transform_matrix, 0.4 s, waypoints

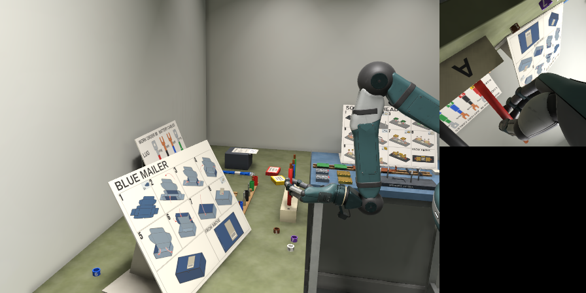R 556 49 939, 86 -46 21, 47 88 0, 8, tips 15 34 125, 24 57 125, 7 58 126. Base. Camera 303 1157 1339, 40 -88 -25, -91 -41 0
matrix: 0.184 0.469 0.864 0.556 -0.102 0.883 -0.458 0.049 -0.978 -0.004 0.211 0.939; gripper: 0.008; thumb: 0.015 0.034 0.125; index: 0.024 0.057 0.125; middle: 0.007 0.058 0.126
base: 0.000 0.000 0.000

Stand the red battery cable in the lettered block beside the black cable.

matrix: 0.183 0.468 0.864 0.556 -0.101 0.883 -0.458 0.049 -0.978 -0.004 0.208 0.918; gripper: 0.000; thumb: 0.015 0.037 0.125; index: 0.024 0.056 0.125; middle: 0.007 0.057 0.126
